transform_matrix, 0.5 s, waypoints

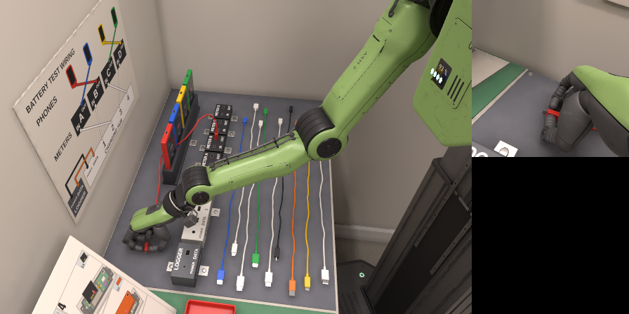R 649 -89 0, 19 28 -94, 96 -26 12, 3, tips 18 34 106, 19 60 108, 6 43 67, -10 41 59. Base. Camera 526 412 824, -13 -68 -73, -98 18 0
matrix: 0.209 0.959 0.191 0.649 0.926 -0.257 0.278 -0.089 0.316 0.119 -0.941 0.000; gripper: 0.003; thumb: 0.018 0.034 0.106; index: 0.019 0.060 0.108; middle: 0.006 0.043 0.067; ring: -0.010 0.041 0.059
base: 0.000 0.000 0.000

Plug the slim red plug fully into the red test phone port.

matrix: 0.210 0.959 0.191 0.646 0.926 -0.257 0.277 -0.091 0.315 0.119 -0.942 0.012; index: 0.018 0.060 0.108; middle: 0.006 0.043 0.074; ring: -0.010 0.041 0.066
